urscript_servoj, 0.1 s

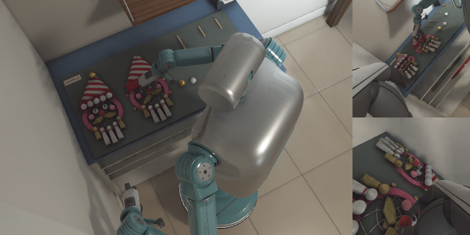R joints 35 22 -48 90 39 -58 -3, 486 -70 55, 0 0 -100, 69 72 0, 9, tips 15 30 125, 15 63 125, 7 45 64. L joints -41 34 78 140 102 -98 -37, 179 410 281, 0 0 -100, -77 64 0, 96, tips 15 12 123, 21 -106 124, 4 -106 125. Torso joints 367. Base. Camera -78 497 1553, 23 -32 -92, -84 -55 -2
servoj([0.6098, 0.3896, -0.8355, 1.5658, 0.6768, -1.0171, -0.0604]) # right
rq_move(230) # right
set_thumb([0.015, 0.030, 0.125]) # right
set_index([0.015, 0.063, 0.125]) # right
set_middle([0.007, 0.045, 0.064]) # right
servoj([-0.7116, 0.5862, 1.3541, 2.4376, 1.7759, -1.7156, -0.6437]) # left
rq_move(0) # left
set_thumb([0.015, 0.012, 0.123]) # left
set_index([0.021, -0.106, 0.124]) # left
set_middle([0.004, -0.106, 0.125]) # left
set_torso([0.367])
set_base([0.000, 0.000, 0.0000])

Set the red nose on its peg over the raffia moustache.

servoj([0.6022, 0.3907, -0.8357, 1.5615, 0.6689, -0.9970, -0.0660]) # right
rq_move(255) # right
set_thumb([0.016, 0.039, 0.123]) # right
set_index([0.017, 0.055, 0.123]) # right
